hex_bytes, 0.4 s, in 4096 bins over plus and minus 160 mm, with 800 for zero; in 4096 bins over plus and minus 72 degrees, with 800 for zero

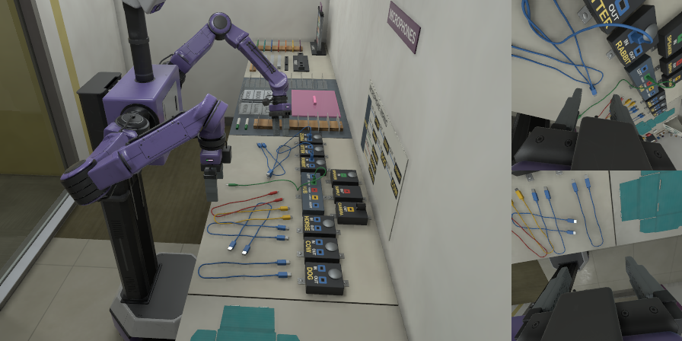R -109 621 891, 0 100 0, -6 0 -100, 94. L 107 805 1543, 5 90 -44, 59 -38 -72, 50. Base. Camera 951, 0 54 84, 100 0 0

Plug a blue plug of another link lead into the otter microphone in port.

8008008008008008000005BB88AAF888260B5C0786800800800
